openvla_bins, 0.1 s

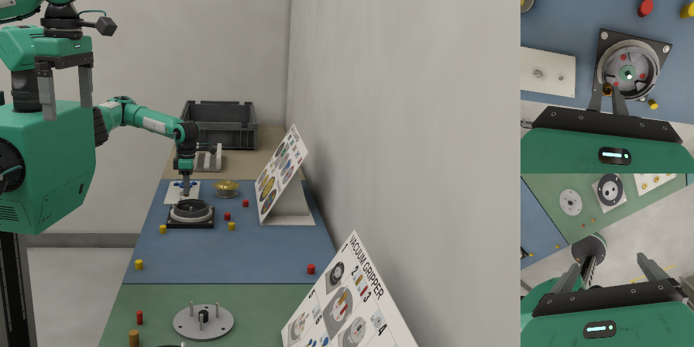R -340 -118 951, -3 95 31, -21 30 -93, 110. L -259 57 1885, -4 95 31, 6 32 -95, 19. Base. Camera 743, 3 -95 -31

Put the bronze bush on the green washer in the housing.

128 128 128 128 128 128 255 133 133 119 128 128 128 0 128 128 128
